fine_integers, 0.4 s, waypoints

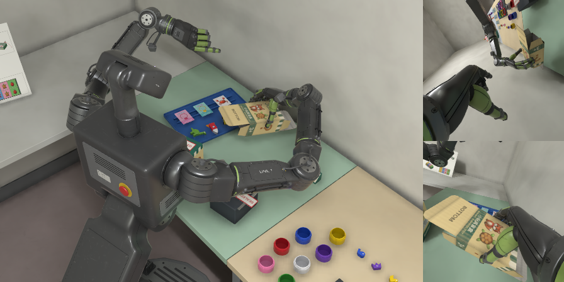R 541 -87 169, -27 39 -88, 44 86 25, 95, tips 14 -13 122, 21 97 126, 4 96 125, -12 95 122, -27 93 108. L 536 115 380, 80 -51 -32, 53 85 0, 68, tips 15 10 123, 15 -101 125, 6 -44 74, -10 -41 66, -21 -39 60. Base. Camera -682 -845 1396, 57 45 -69, 61 -79 -2
54072,-8675,16868,-5608,-26841,-4811,9497,1428,-1322,12160,2073,9739,12551,418,9610,12529,-1184,9496,12165,-2679,9311,10764,53597,11532,37992,5314,18382,-3847,6780,1477,1015,12345,1476,-10144,12505,619,-4388,7436,-959,-4064,6635,-2127,-3891,5966,0,0,0

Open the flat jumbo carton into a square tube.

53573,-11430,22183,-7264,-24234,-7656,8052,1127,-638,12264,2083,8800,12662,401,9181,12522,-1283,9292,12166,-2779,9113,10863,53761,10423,37554,5309,18382,-3850,6804,1486,975,12380,1475,-10346,12435,620,-4389,7447,-960,-4065,6644,-2088,-3896,5902,1,0,5
